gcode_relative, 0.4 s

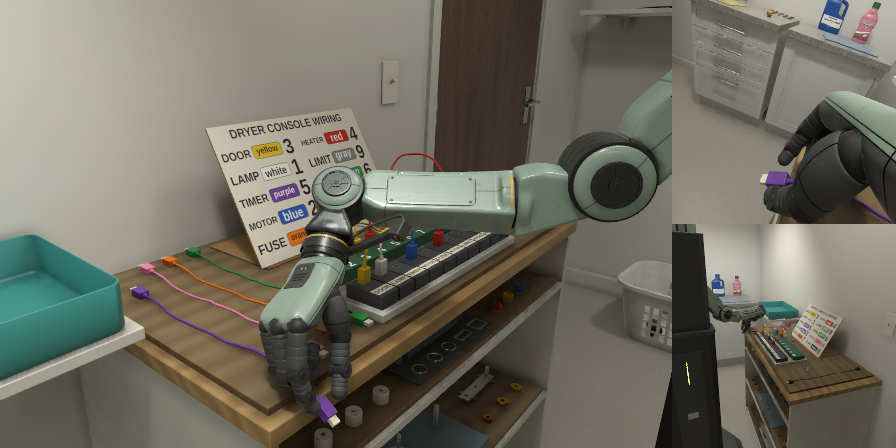R 510 -449 865, 13 34 -93, 99 -6 12, 15, tips 19 32 149, 20 80 150, 8 52 90, -13 48 80. Base. Camera 949 -103 1267, -76 -57 -32, -60 80 0

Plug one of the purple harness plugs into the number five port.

G91 G1 X1.1 Y-5.5 Z-6.7 A0.1 B-0.1 C0.0 S15.4
